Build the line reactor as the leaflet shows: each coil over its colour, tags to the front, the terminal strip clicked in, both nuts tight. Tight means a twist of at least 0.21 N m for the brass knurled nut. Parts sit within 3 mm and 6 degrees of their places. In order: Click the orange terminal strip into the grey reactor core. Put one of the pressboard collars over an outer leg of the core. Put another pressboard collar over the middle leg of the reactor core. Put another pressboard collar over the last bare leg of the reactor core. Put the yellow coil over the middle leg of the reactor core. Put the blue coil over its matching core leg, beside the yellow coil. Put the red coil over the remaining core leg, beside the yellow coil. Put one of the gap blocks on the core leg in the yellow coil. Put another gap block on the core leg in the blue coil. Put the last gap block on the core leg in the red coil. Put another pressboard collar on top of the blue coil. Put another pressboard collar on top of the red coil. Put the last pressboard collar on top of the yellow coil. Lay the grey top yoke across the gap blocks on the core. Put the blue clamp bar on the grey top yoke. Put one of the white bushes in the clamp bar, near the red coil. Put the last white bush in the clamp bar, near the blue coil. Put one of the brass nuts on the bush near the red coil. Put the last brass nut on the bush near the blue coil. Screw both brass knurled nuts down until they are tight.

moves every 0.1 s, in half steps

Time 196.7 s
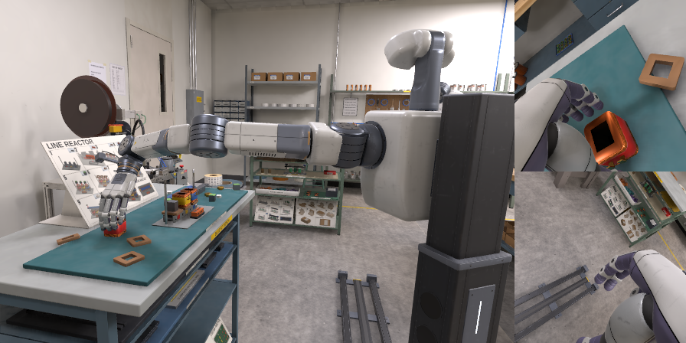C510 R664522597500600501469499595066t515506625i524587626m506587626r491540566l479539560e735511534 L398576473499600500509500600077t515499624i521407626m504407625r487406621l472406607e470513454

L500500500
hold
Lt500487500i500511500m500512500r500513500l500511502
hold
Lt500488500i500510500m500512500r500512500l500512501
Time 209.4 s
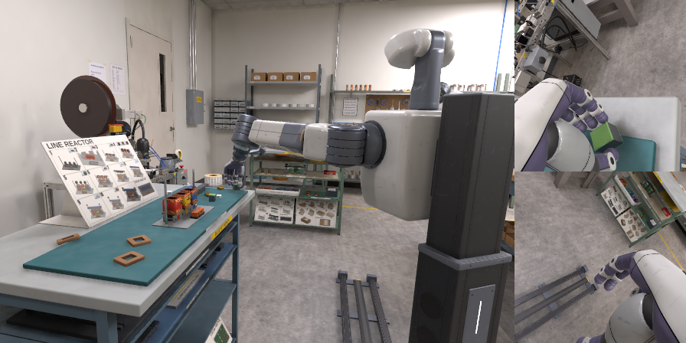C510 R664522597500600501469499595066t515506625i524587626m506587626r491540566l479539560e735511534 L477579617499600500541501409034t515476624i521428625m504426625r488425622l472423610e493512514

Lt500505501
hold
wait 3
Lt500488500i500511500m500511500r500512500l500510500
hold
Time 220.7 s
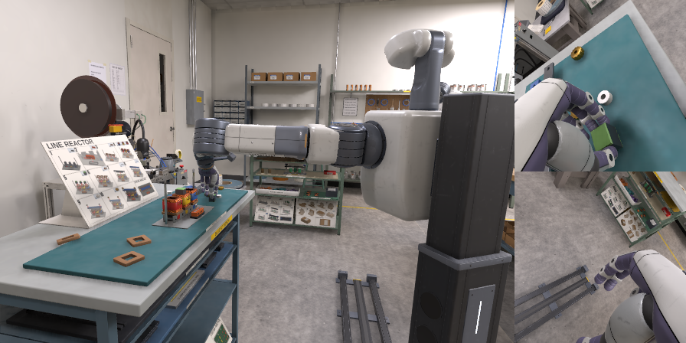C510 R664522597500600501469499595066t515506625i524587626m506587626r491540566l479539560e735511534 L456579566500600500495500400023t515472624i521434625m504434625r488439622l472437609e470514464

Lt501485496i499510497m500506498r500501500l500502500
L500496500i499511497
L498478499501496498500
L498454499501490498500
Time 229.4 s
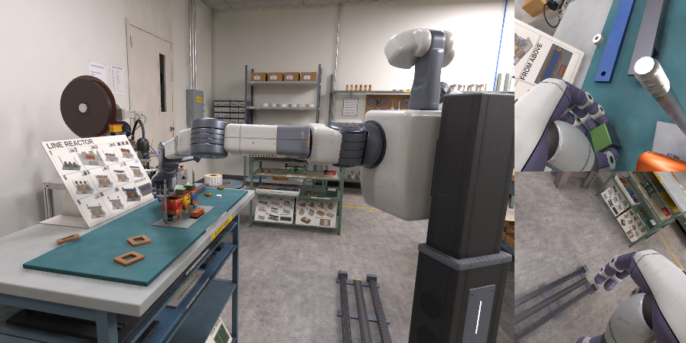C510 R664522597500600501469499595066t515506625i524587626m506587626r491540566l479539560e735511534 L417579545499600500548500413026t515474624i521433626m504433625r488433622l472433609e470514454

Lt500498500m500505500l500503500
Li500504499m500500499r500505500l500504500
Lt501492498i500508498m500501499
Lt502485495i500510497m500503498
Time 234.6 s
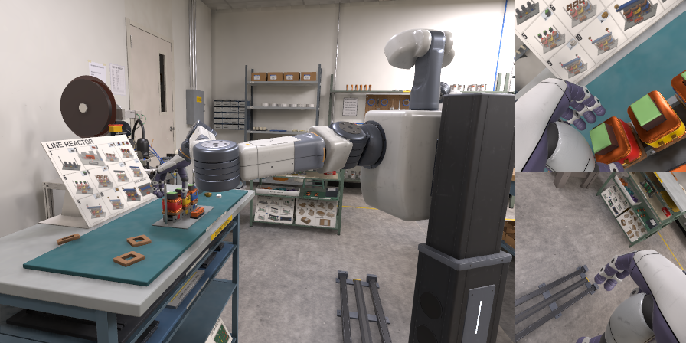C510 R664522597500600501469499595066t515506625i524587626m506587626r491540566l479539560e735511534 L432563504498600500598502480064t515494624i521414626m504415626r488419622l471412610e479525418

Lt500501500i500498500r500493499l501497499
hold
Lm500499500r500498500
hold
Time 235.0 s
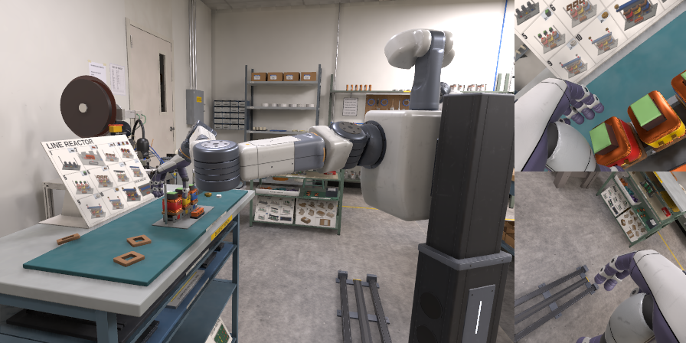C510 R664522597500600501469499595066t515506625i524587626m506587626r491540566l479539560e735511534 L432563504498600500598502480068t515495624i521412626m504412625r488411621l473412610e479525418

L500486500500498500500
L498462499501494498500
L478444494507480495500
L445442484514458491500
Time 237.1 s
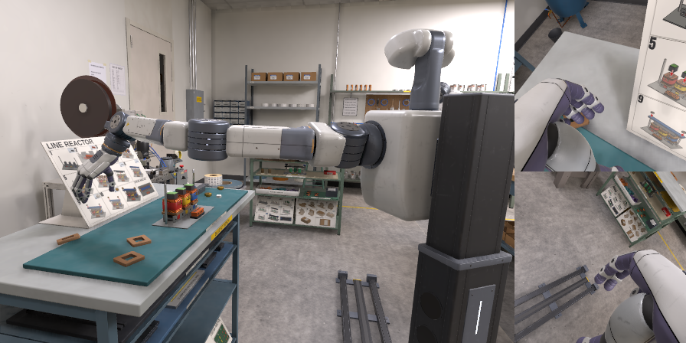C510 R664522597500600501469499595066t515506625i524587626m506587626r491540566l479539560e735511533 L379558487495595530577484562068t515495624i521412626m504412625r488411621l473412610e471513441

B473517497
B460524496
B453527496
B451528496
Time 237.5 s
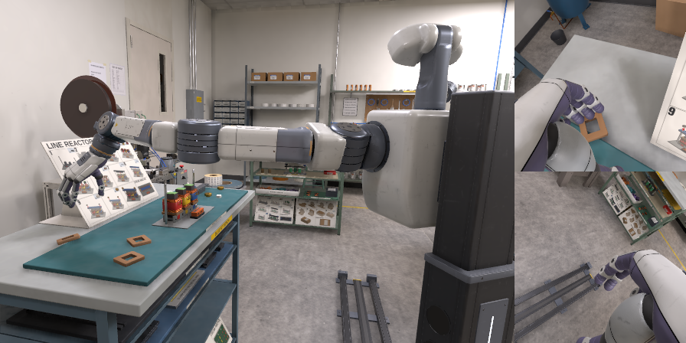C510 R662522580500600501470499595066t515506625i524587626m506587626r491540566l479539560e732511516 L376558473495595530577484562068t515495624i521412626m504412625r488411621l473412610e467513426

B458525497
B470518497
B485509499
hold
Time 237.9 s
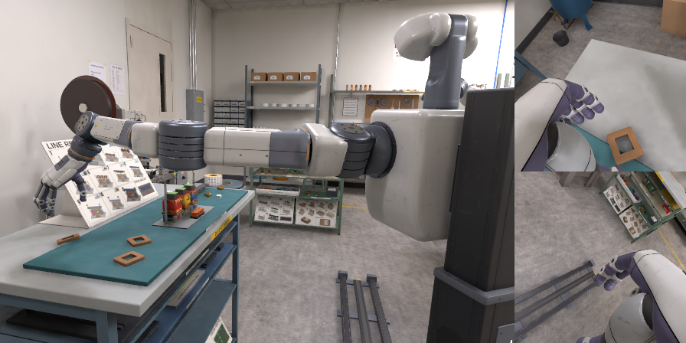C510 R659521563500600501471499596066t515506625i524587626m506587626r491540566l479539560e729511499 L372558458495595531578484561068t515495624i521412626m504412625r488411621l473412610e464513412

hold
L502498504
hold
hold
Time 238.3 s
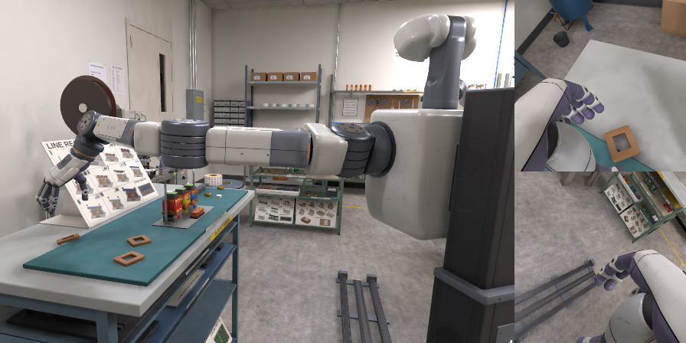C510 R660522565500600501471499596066t515506625i524587626m506587626r491540566l479539560e729511500 L373558460495595530578484561068t515495624i521412626m504412625r488411621l473412610e464513412

hold
hold
hold
hold
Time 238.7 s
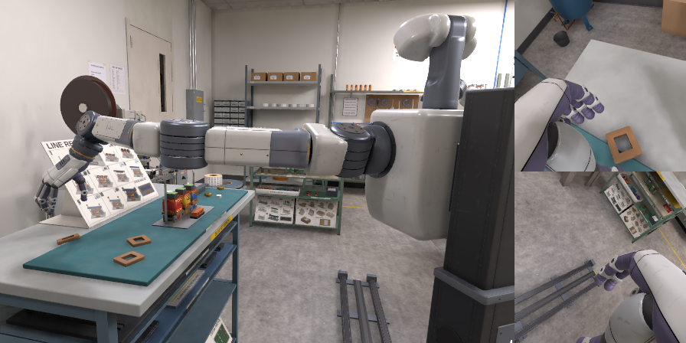C510 R659522564500600501471499596066t515506625i524587626m506587626r491540566l479539560e729511500 L373558459495595531578484561068t515495624i521412626m504412625r488411621l473412610e464513412

hold
L500514500
L500530503
L500554503
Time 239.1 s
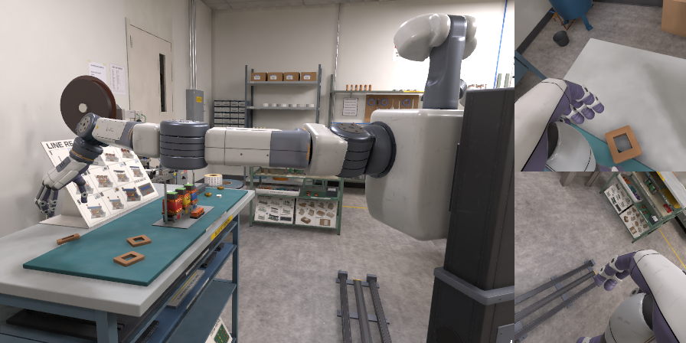C510 R659522564500600501470499596066t515506625i524587626m506587626r491540566l479539560e729511500 L373560459495595531578484561068t515495624i521412626m504412625r488411621l473412610e464514412

L499566504
L499564502
L499550502500502500500
L500528500
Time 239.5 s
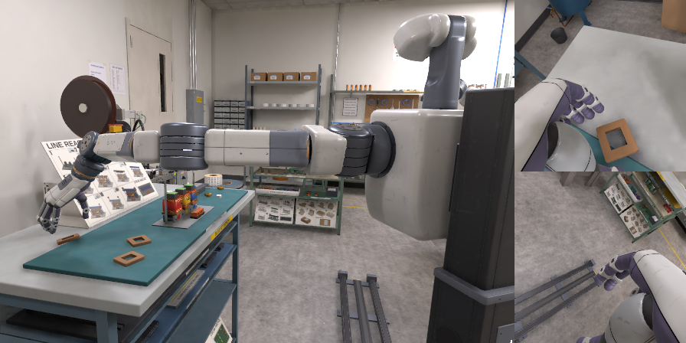C510 R659522564500600501471499596066t515506625i524587626m506587626r491540566l479539560e729511500 L372572460495595531578484561068t515495624i521412626m504412625r488411621l473412610e463515413

hold
hold
hold
Li500499500m500501500
Lt500504501i499495501m500511498r500507499l500499500
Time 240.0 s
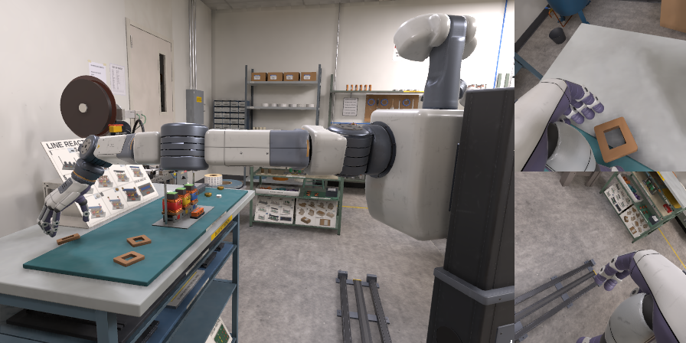C510 R659522564500600501470499596066t515506625i524587626m506587626r491540566l479539560e729511500 L373573460495595531578484560068t515495624i521411626m504413625r488411621l473412610e463515413

Lt500510500i497489500m501533481r500525491l502517501
Lt500514499i495486498m502539463r501543470l506542489
Lt500512498i496489497m502527458r502537454l506548463
Lm501511474r502519458l503527452
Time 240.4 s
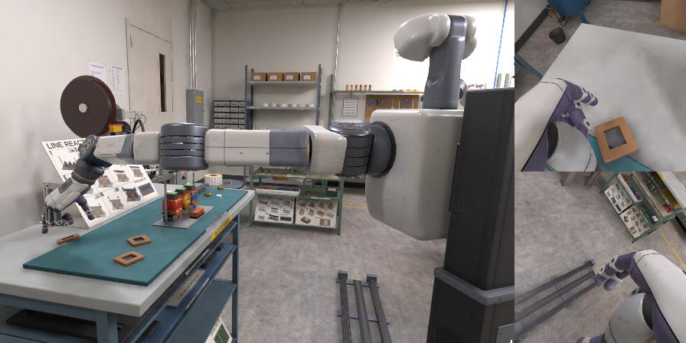C510 R659522564500600501471499596066t515506625i524587626m506587626r491540566l479539560e729511500 L373573460495595531578484560070t515510623i516395624m506455583r489458581l479462584e463515413

Lt500503499r501505481l499504467
Lm500501494r501501496l500497486
Lr500500498l500499497
Lr500499496l501500498
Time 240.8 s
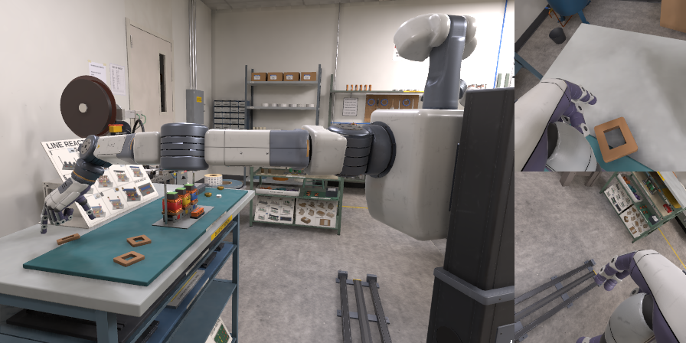C510 R659522564500600501471499596066t515506625i524587626m506587626r491540566l479539560e729511500 L373573460495595531578484560072t515512623i515394623m506456575r490460569l478461561e463515413

hold
Lr500500498
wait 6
L497506500t500483502i499518502
L496514502t500489503i499513503
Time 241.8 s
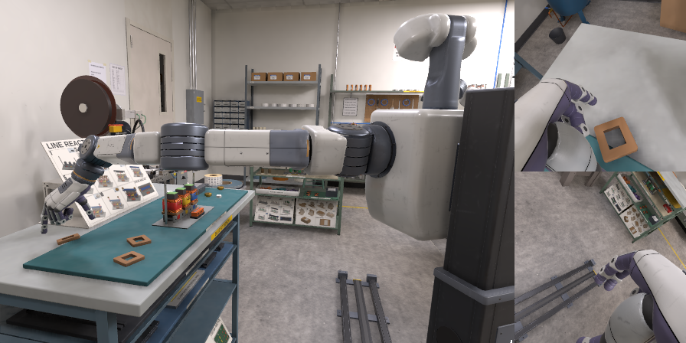C510 R659522564500600501471499596066t515506625i524587626m506587626r491540566l479539560e729511500 L372573460495595531578484560065t515508624i515399624m506456574r490460566l479461560e463515413

L493520502500498497500t501478503i501522503m500500497r500500498l500500498
L493524502t500498500i500504500m501500500r500501500l500500499
L496526502t500498499i500499499m500500501r500500501l500500501
L497528500t500506498i500496498r500500501l500500501
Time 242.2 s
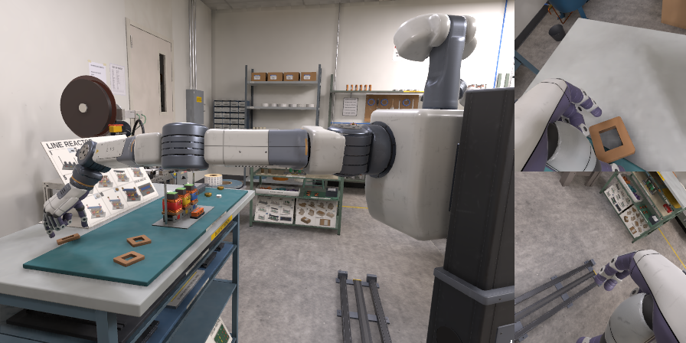C510 R659522564500600501471499596066t515506625i524587626m506587626r491540566l479539560e729511500 L371578460496595531577483561046t515495625i515413626m506456574r490460566l479461559e463516417

L499526502t500501499i500499499
L499524502t500497500i500505500
L500522500t500480499i501519499m500500497r500500498l500500498
L498516499t500499500i500499500m501500500r500499500l501500500
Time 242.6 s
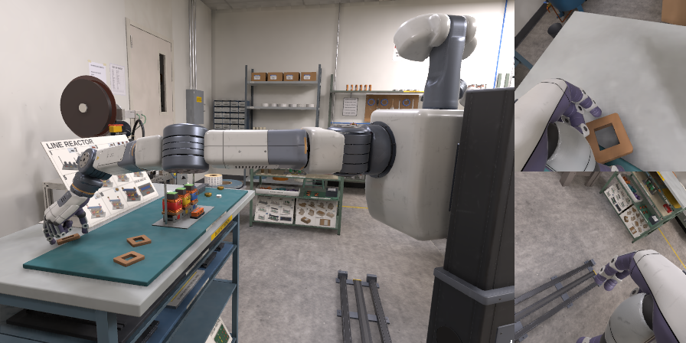C510 R659522564500600501471499596066t515506625i524587626m506587626r491540566l479539560e729511500 L371583460496595531577483561037t515490625i515419625m506456573r490460566l478461559e463517418

L500510500m500500501r500500501
Lt500508500i500489500r500500501l500500501
Lt500503500
Li500495500
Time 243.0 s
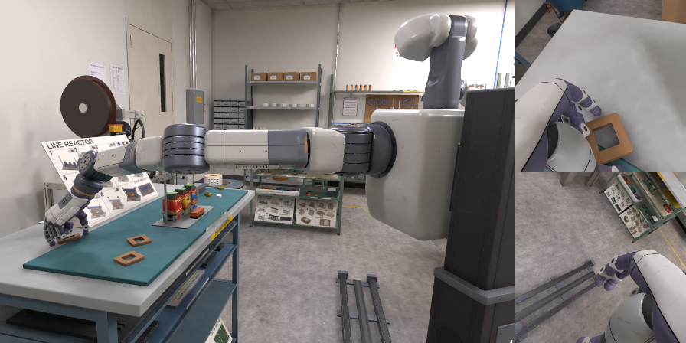C510 R660522564500600501471499596066t515506625i524587626m506587626r491540566l479539560e729511500 L371583461496595530578484561046t515495625i515413625m506456574r490460566l478461560e463517419

hold
Lt500489500i500510500
Li500511500
Lt500491500
Lt500498500
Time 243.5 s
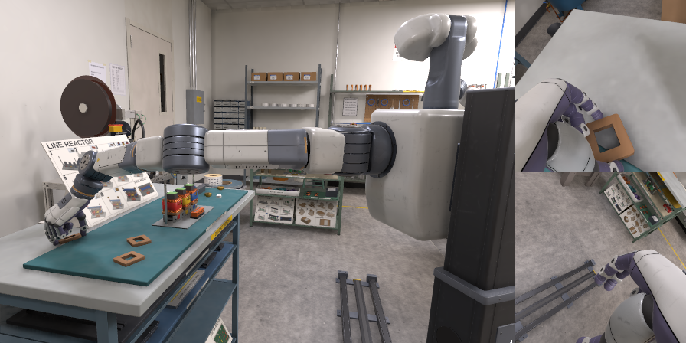C510 R660522564500600501471499596066t515506625i524587626m506587626r491540566l479539560e729511500 L371584460496595531577483561035t515489625i515422626m506456574r490460566l478461560e463517419

Lt500500499
Lt500495499i500507499m500500498r500500498l501500499
Lt500491499i501510498m500500497r500500497l501500497
Lt500490500i501508499m500500497r500500497
Lt500487499i501509499m500500497r500500497l501500497
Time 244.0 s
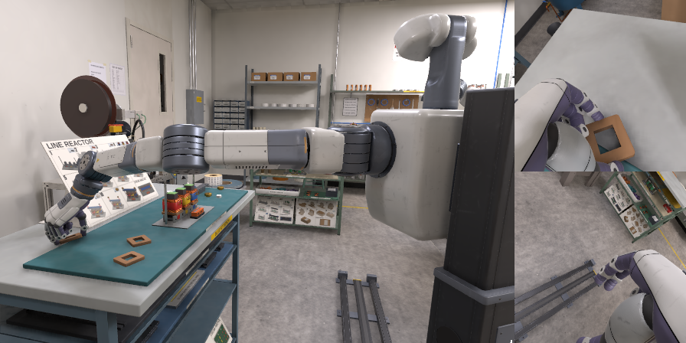C510 R659522564500600501471499596066t515506625i524587626m506587626r491540566l479539560e729511500 L371584460496595531577483561034t515489624i516425625m506456572r490460564l479461557e463517419

Lt500488499m500500497r500500497
Li500510499m500500497r500500497l500500498
Lm500500497r500500497l500500498
hold
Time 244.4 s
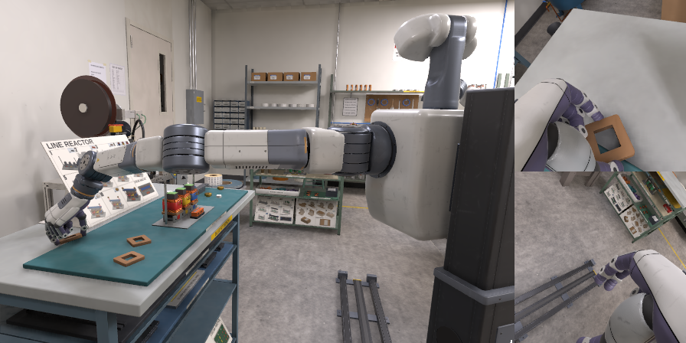C510 R659522564500600501471499596066t515506625i524587626m506587626r491540566l479539560e729511500 L371584460497595531577483561034t515489624i515425625m506456568r490460560l479461554e463517419

Lm501500497r500499497l500499498
hold
L498500499m500500497l500499498
Lm500499498r499499499l500499499
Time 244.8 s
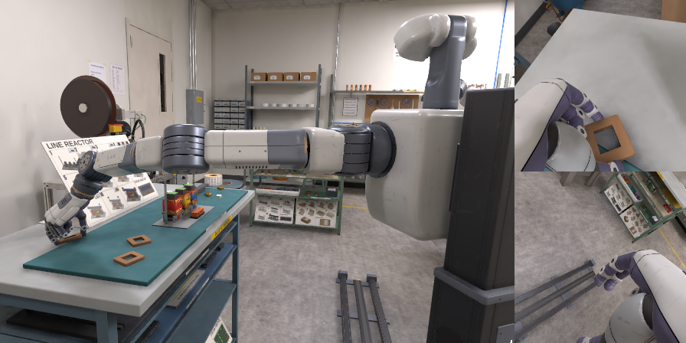C510 R659522564500600501471499596066t515506625i524587626m506587626r491540566l479539560e729511500 L371584460496595531577483561034t515489624i515425625m507456564r491459557l479460552e463517419

L500496500
L503480505502504501500
L514464515502506501500r500499499l500499499
L535452536502514504500
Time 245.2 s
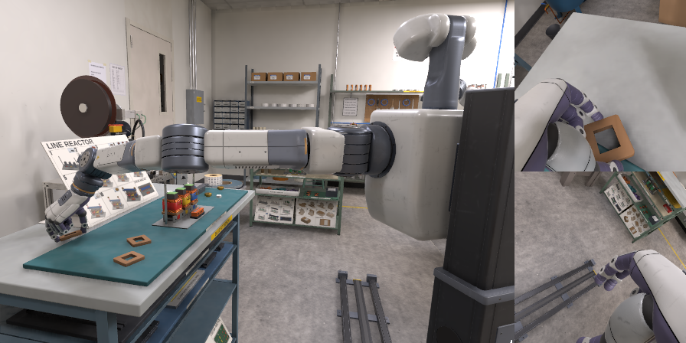C510 R659522564500600501470499596066t515506625i524587626m506587626r491540566l479539560e729511500 L372581461497595531579483560034t515489624i515424625m507455563r490458557l478459551e463517416

L555450559502520507500
L570452575503526508500
L574458579502528507500
L577460581502528507500
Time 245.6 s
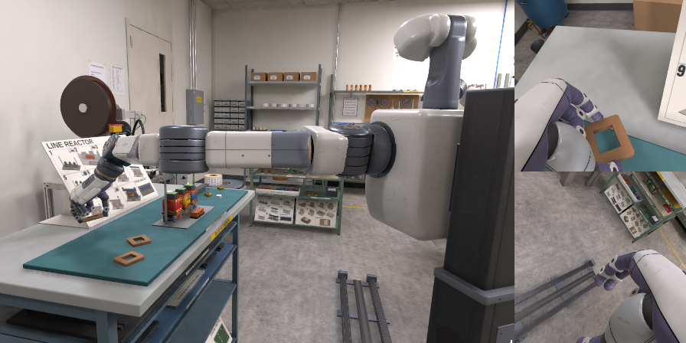C510 R659522564500600501471499596066t515506625i524587626m506587626r491540566l479539560e729511500 L384571474497594533587487547034t515489624i515424625m507455563r490458556l478458551e464516409

L577460581503528508500
L577462581505528507500
L576462580505526507500
L579462583506528505500
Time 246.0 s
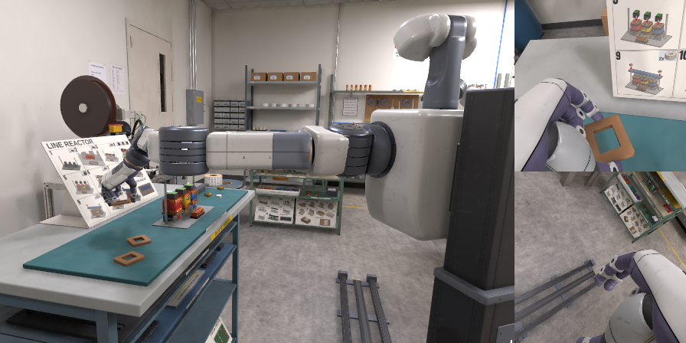C510 R659522564500600501471499596066t515506625i524587626m506587626r491540566l479539560e729511500 L398564490498594535595491530034t515489624i515424625m507455563r490458556l478458551e465516407

L578460584506528505500
L577462581506528505500
L577460581505528507500
Re498500499 L576462580506528505500t499489499r500499500e497484527
